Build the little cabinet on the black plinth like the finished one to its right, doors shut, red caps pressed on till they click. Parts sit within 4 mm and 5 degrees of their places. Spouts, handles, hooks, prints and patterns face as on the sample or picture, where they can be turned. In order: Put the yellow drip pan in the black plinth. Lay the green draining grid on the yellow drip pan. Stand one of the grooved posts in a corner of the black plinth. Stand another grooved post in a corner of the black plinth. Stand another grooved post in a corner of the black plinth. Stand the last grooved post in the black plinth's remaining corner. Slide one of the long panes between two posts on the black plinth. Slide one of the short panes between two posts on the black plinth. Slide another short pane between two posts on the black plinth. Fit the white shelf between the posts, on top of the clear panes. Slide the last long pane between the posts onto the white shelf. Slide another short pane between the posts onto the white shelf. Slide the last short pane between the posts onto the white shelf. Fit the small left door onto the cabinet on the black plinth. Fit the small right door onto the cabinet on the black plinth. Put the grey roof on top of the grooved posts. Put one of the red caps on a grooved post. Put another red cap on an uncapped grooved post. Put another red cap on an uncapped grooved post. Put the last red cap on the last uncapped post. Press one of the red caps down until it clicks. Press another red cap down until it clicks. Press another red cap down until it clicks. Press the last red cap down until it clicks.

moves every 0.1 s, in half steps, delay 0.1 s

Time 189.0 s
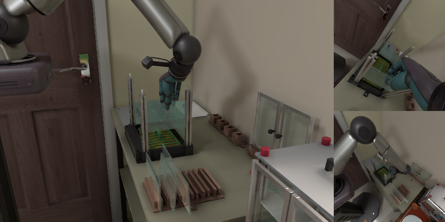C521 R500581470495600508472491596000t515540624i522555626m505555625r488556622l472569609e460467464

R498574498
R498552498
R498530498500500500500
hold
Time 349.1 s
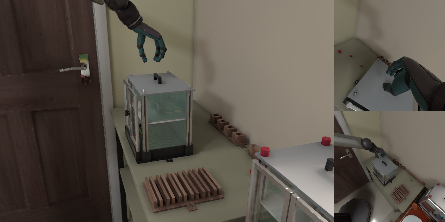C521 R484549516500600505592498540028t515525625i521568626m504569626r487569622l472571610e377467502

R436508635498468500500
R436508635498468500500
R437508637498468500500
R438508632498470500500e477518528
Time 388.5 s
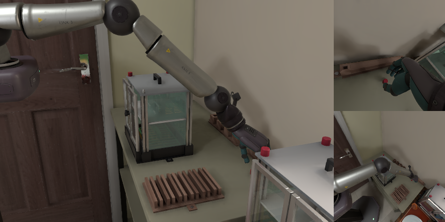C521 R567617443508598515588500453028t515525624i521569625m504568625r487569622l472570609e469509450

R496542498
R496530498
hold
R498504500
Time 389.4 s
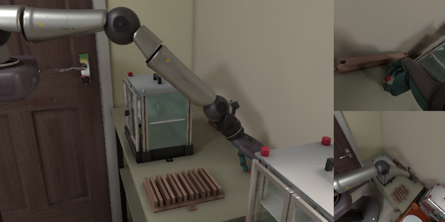C521 R567623443508598515588500453028t515525624i521568625m504568625r487569622l472570609e469515450

Rt500504500i500496500m500496500r500495500l500495500
Rt500504500i500496500m500496500r500495500l501495500
Ri500496500m500496500r500495500l501495500
Rt500503500i500496500m500495500r500494500l500495500
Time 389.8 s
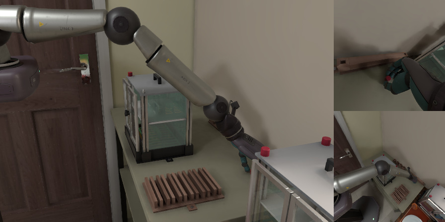C521 R567624443508598515588500453017t515531624i521563625m504562625r487562622l472563609e469515450

Rt500503500i500496500m500495500r500494500l500496500
Rt500504500i500496500m500495500r500494500l500495500
Rt500499500i500495500m501500500r500494500l500495500
Rt501506498i499498499m500499499r500499500l500498500
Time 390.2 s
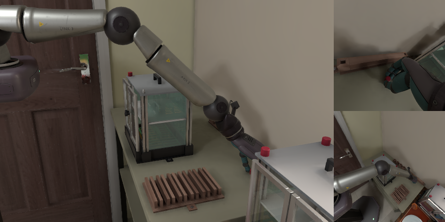C521 R567623443508598515588500453011t515532625i522559626m504558626r487554622l472557609e469515450

Rt501513496i499496498m500497498
hold
Rt501511497i500495498
Ri500493498m501496499r500499500
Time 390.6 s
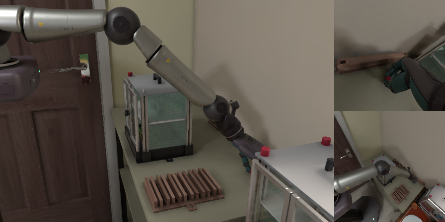C521 R567624443508598515588500453010t515535624i521559625m503559625r487554622l472556609e469515450

R498492500
R498480500m501495498
R496456500
R494428501
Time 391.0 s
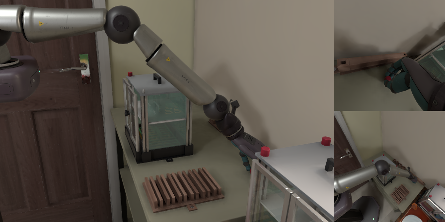C521 R567622443508598515588500453009t515534624i522559625m504559626r487553622l472556609e469515450

R486400503500498500500
R473380507500494500500
R453370511500492500500
R433372516500490498500
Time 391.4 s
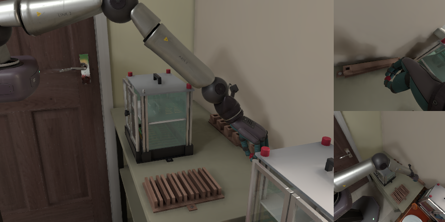C521 R565607444508598515589500454009t515534624i522559625m504559625r487553622l472556609e468501451

R412384522500490498500t501511497m500495498
R394400526500490500500t501513496i499493498
R382412529500490500500t501514495i499492497m500494497
R376422532500490500500t501515495i499491497
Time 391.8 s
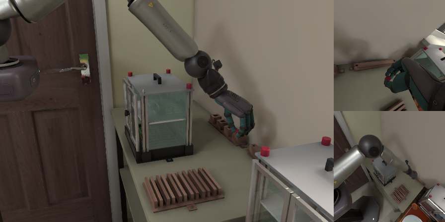C521 R551589447509598516591499459009t515535624i521559625m504559625r487553622l472556609e461478454

R372428532500490500500
R371430534500490500500
R369430533500490500500
R369430535500490500500
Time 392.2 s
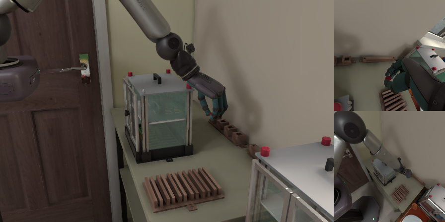C521 R531577452508598516593498464009t515535624i521558625m504559625r487553622l472556609e449460460

R370430532500488500500
R370430532500488500500
R370432532500490500500e385426519
R370432532500490500500e377430518
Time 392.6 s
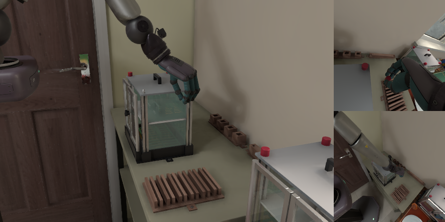C521 R511566457508598516595497470009t515535624i521558625m504559625r487553622l472556609e433446464

R372432532500490500500e370436510
R376434532500490500500e367442497
R390452529500492500500e383458497
R410480523500494500500
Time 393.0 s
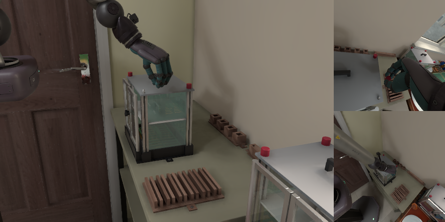C521 R491556463508598516597496475009t515535624i521558625m504559625r487553622l472556609e413435466

R435508514
R463528508t500512496i499493497
R482530502t499509497i499494498m500495498
hold
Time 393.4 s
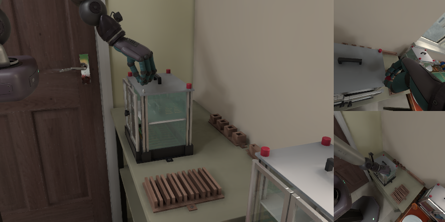C521 R481556465508598516597496477009t515535624i521558625m504559625r487553622l472556609e403433468

R498510498
Rt501510497
hold
hold
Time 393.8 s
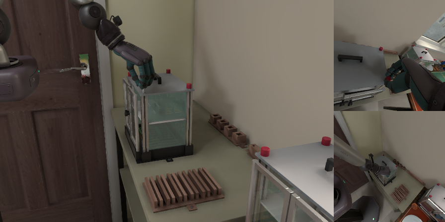C521 R481558465508598516597496477009t514534624i521558625m503559625r487553622l472556609e405434470

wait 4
R498500496
hold
hold
hold
R500502498
R502506500
R502512500
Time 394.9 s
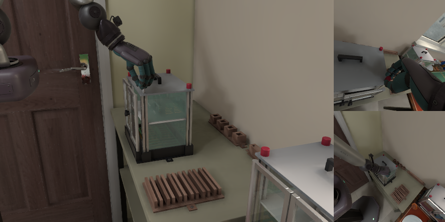C521 R481559465508598516597496477009t515534624i521558625m503558625r487553622l472556609e405434470

R500518500
R500520498
R500520498
hold
